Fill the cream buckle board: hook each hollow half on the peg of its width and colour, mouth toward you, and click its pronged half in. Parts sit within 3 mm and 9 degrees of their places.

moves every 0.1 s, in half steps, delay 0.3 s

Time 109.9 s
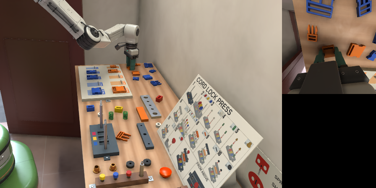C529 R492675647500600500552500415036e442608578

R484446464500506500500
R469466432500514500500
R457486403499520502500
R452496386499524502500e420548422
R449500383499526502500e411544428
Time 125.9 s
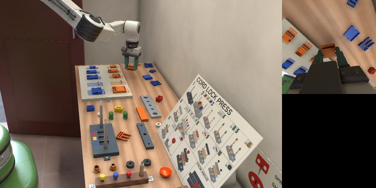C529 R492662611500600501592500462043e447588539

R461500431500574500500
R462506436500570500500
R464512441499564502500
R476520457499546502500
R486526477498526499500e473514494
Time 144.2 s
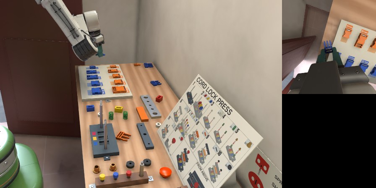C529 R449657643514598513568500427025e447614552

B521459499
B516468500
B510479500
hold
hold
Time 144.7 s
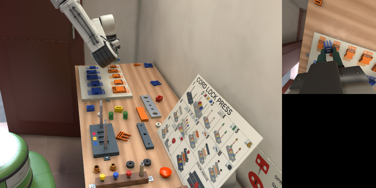C529 R472657628514598514568500427025e470614536

R494500500 B500500500
R473502498500508500500
R446504500500516500500
R410508499500524500500
R385510498500530500500
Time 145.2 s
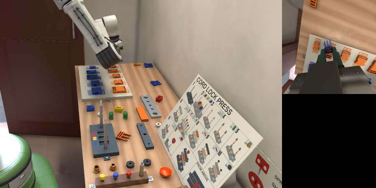C529 R473657626515598513568500426025e471614535

R373512498500536500500
R370512499500536500500e429540539
R375514498500534500500e455524544
R387520498500530500500e479512546
R423528497500522500500e499502535
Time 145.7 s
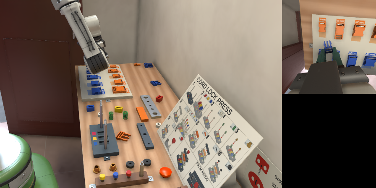C529 R442659626518598509543500410025e454625543

R461532498499512502500e514494521
R485524500e520490510
R494510500499502502500e517492507
R498502499e511496505
hold
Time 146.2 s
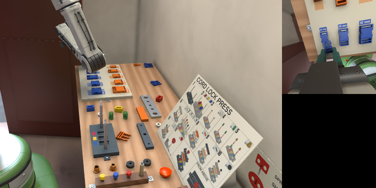C529 R425666626519598506528500404025e454626550

hold
hold
R492500504500498500500
R485500508500494500500
R485500508
hold
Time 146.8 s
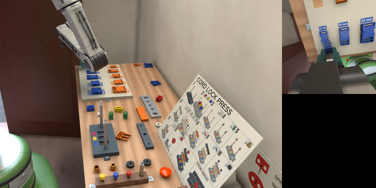C529 R424666626519598505527500404025e455626552

R497500501
hold
hold
R498510499
R500520500
R510518503
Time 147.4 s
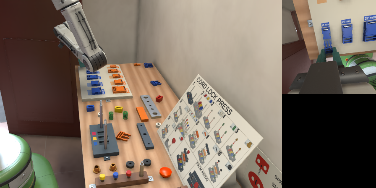C529 R422667627519598506530500405025e454626553

R519510506
R525504508
R525502508
R524500505
R520500504
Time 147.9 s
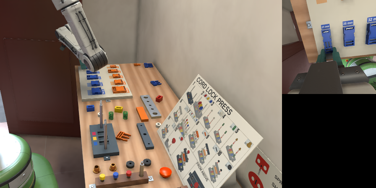C529 R424670628519598506530500405025e455626552

R504500501
R494500498
R492500500501498498500
hold
hold
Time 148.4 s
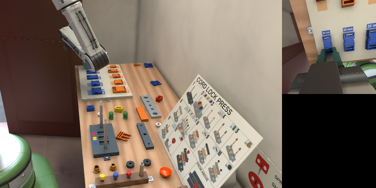C529 R428670629518598505529500404025e456625552

R497500501501498503510
R499498502
R499498502500498500500
hold
hold
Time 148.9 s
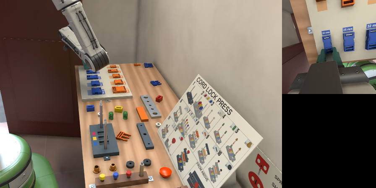C529 R428670629519598506530500405025e456625552

R500500500
hold
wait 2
R500474500500500500504
R504450501
R520446508499502502500
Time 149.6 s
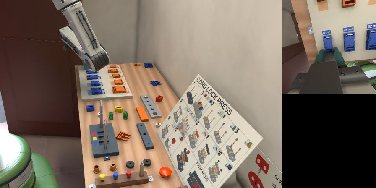C529 R428670629519598506530500405035e456625552

R545456518499502504500
R576474532498502506500
R600490542498502508500e528486511
R613498546498504508500e538480518
R617498547498504508500e543474524
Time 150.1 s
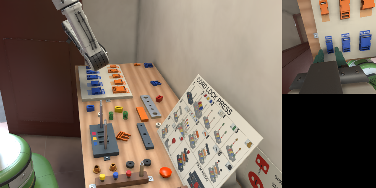C529 R434659632517598505529500404039e456625553

R617500549499504510500e547468529
R619500550499504510500e552462533
R619500550500504508500e557458539
R617500549500504508500e556452543
R615500549500504508500e553448546
